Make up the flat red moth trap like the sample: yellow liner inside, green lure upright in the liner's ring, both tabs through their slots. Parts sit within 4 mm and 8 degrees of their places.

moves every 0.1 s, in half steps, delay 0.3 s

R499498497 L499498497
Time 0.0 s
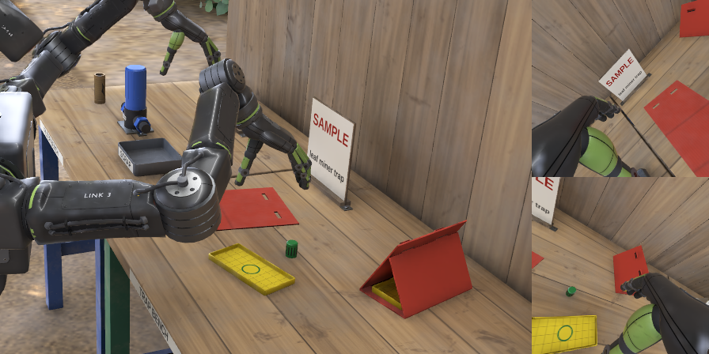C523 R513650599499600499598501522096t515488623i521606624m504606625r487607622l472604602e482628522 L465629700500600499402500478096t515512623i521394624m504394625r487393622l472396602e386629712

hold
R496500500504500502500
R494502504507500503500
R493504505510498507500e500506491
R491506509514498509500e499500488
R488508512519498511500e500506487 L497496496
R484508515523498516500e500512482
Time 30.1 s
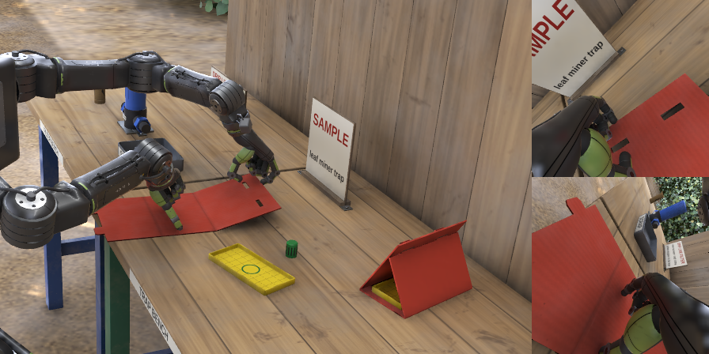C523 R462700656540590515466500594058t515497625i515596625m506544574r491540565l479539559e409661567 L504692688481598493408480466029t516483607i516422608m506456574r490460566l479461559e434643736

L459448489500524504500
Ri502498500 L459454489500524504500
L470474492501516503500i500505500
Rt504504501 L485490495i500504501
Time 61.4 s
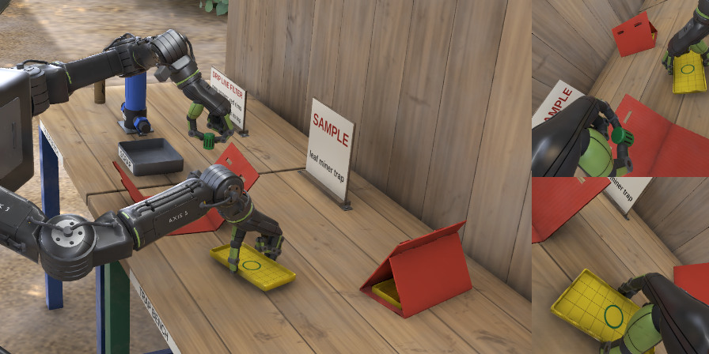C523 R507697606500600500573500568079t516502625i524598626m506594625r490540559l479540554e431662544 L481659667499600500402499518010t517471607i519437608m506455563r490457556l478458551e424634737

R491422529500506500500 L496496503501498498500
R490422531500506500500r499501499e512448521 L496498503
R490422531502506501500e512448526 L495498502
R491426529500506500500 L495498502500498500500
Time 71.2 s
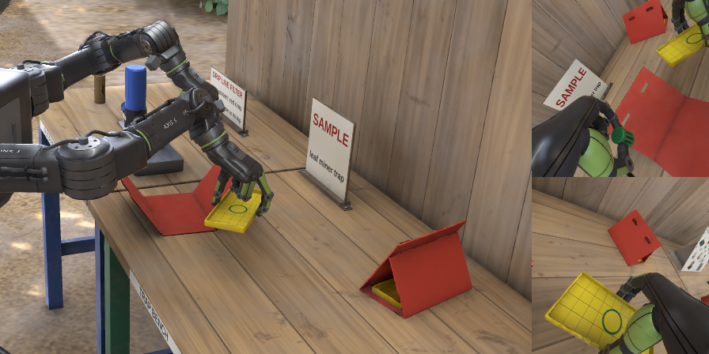C523 R500672620501600500597499478078t515492624i524585625m507586625r490542556l478542551e437632558 L473659687500600500401500515010t518471607i519437608m506455563r490457556l478458551e404637748

R497458530501472498500e495470511 L501498485
R496466522503478499500e496476509 L502496487
R496478513502486501500e497482510
hold
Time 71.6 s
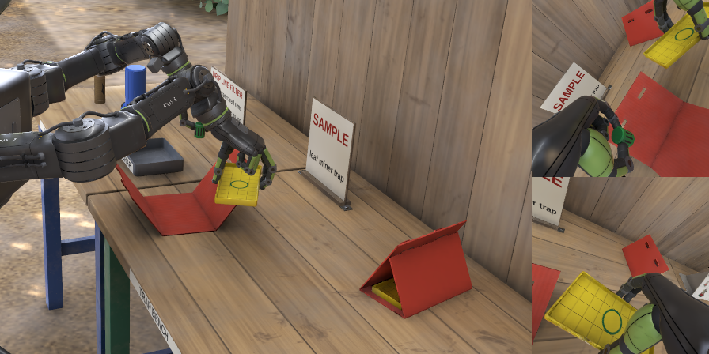C523 R500661625500600500600500500078t515492624i524585625m507586625r490543556l478542551e435624559 L474659683500600500401500514010t518471607i519437608m506455563r490457556l478458551e409636746

Lt501496498i500508495
hold
L497498496
hold
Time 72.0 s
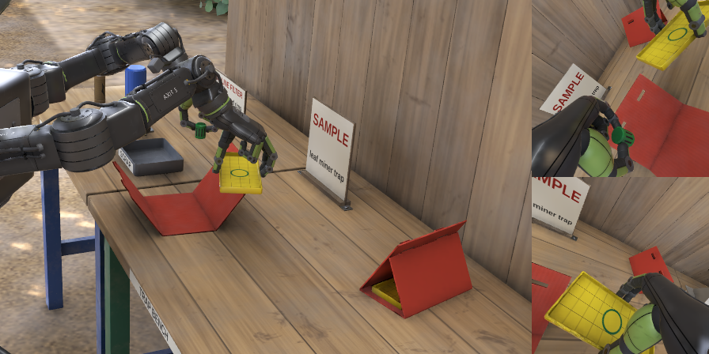C523 R500658628500600501600500509078t515492624i524585625m507586625r490543556l478542551e435621560 L475659682500600500401500514010t518471607i519437608m506455563r490457556l478458551e410636745

hold
L498498499 B496504497
B488512493
B479521488
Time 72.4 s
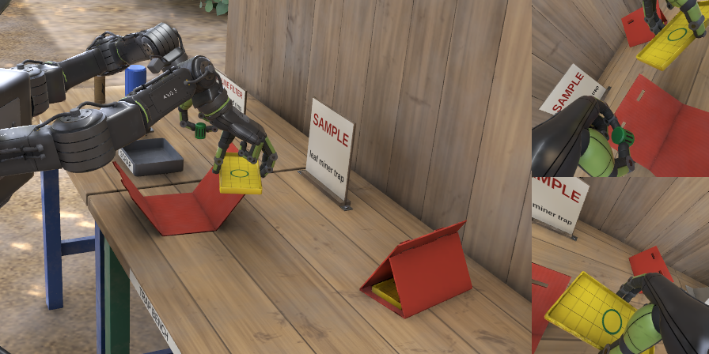C523 R500658628500600501600500509078t515492624i524585625m507586625r490543556l478542551e435621560 L475659682500600500401500514010t519471607i518437608m506455563r490457556l478458551e411636745

B471529484
B464536480
B459541477
B456544475
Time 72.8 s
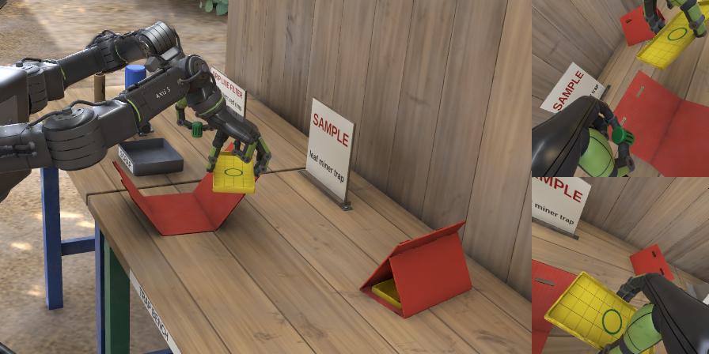C523 R496658631500600501600500506078t515492624i524585625m507586625r490543556l478542551e430621564 L472659685500600500401500517010t519471607i518437608m506455563r490457556l478458551e409636750

B455546474
Rt500511502 B455546474
B456545475
B459542477
